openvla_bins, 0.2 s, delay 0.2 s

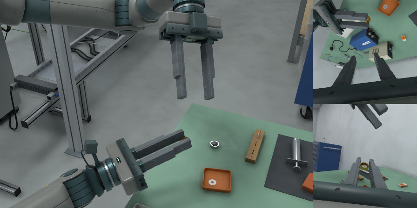R 59 82 835, 90 -39 19, 39 51 -77, 24. L 81 -22 749, 6 98 -19, 93 2 37, 52. Camera 691, -1 -82 -58

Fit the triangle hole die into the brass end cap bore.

127 139 152 111 101 143 37 129 128 128 128 128 128 103
